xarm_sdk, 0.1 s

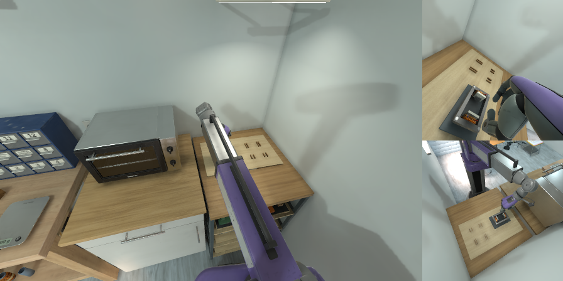R 731 44 182, 0 7 -100, -2 -100 -7, 3, tips 17 32 104, 18 64 105, 6 36 87, -9 31 78, -18 32 70. Base. Camera 40 164 787, 75 -6 -66, -8 -100 0
arm.set_servo_cartesian([730.8, 43.6, 181.9, -176.1, -0.1, -1.2])
arm.set_gripper_position(30)
arm.move_thumb(17.3, 31.7, 104.1)
arm.move_index(18.2, 64.1, 105.2)
arm.move_middle(6.1, 36.0, 86.6)
arm.move_ring(-8.7, 31.3, 78.4)
arm.move_little(-18.3, 32.2, 70.2)
base.move(0.0, 0.0, 0.0)

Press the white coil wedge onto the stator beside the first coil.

arm.set_servo_cartesian([730.7, 43.6, 187.9, -176.2, -0.1, -1.2])
arm.set_gripper_position(27)
arm.move_thumb(17.3, 31.1, 104.0)
arm.move_index(18.2, 64.3, 105.2)
arm.move_middle(6.2, 36.0, 86.3)
arm.move_ring(-9.0, 31.4, 77.2)
arm.move_little(-17.4, 32.4, 69.9)
base.move(0.3, 0.0, 0.0)
